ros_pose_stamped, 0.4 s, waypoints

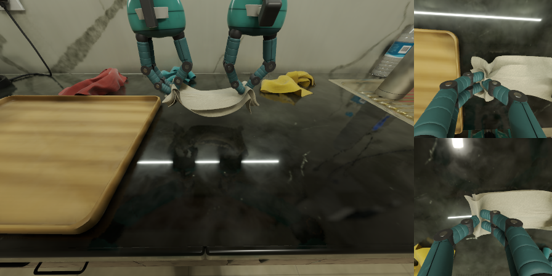R 486 -76 938, 1 3 -100, 1 100 3, 0, tips 0 -14 146, 12 2 146, -12 3 146. L 489 75 935, 0 -4 -100, -1 -100 4, 0, tips 0 6 145, 12 -6 145, -12 -7 146. Base. Head 0 42. Camera 192 -1 1051, 74 0 -67, 0 -100 0
right_pose: {position: {x: 0.4863, y: -0.0761, z: 0.9379}, orientation: {x: 0.004, y: 1.000, z: 0.014, w: 0.006}}
right_gripper: {position: 0.0000}
right_thumb: {thumb_x: 0.0000, thumb_y: -0.0140, thumb_z: 0.1458}
right_index: {index_x: 0.0115, index_y: 0.0024, index_z: 0.1462}
right_middle: {middle_x: -0.0115, middle_y: 0.0034, middle_z: 0.1463}
left_pose: {position: {x: 0.4893, y: 0.0749, z: 0.9350}, orientation: {x: 1.000, y: -0.004, z: 0.001, w: 0.022}}
left_gripper: {position: 0.0000}
left_thumb: {thumb_x: 0.0000, thumb_y: 0.0063, thumb_z: 0.1451}
left_index: {index_x: 0.0115, index_y: -0.0056, index_z: 0.1454}
left_middle: {middle_x: -0.0115, middle_y: -0.0066, middle_z: 0.1459}
base: {forward: 0.0000, left: 0.0000, turn_left: 0.000}
head: {pan: -0.001, tilt: 0.734}

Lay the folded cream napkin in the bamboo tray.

right_pose: {position: {x: 0.4863, y: -0.0754, z: 0.9378}, orientation: {x: 0.004, y: 1.000, z: 0.013, w: 0.006}}
right_thumb: {thumb_x: 0.0000, thumb_y: 0.0097, thumb_z: 0.1344}
right_index: {index_x: 0.0115, index_y: -0.0131, index_z: 0.1381}
right_middle: {middle_x: -0.0115, middle_y: -0.0127, middle_z: 0.1379}
left_pose: {position: {x: 0.4893, y: 0.0756, z: 0.9348}, orientation: {x: 1.000, y: -0.004, z: 0.000, w: 0.023}}
left_thumb: {thumb_x: 0.0000, thumb_y: -0.0141, thumb_z: 0.1334}
left_index: {index_x: 0.0115, index_y: 0.0083, index_z: 0.1385}
left_middle: {middle_x: -0.0115, middle_y: 0.0087, middle_z: 0.1385}
base: {forward: -0.0018, left: 0.0612, turn_left: 0.000}
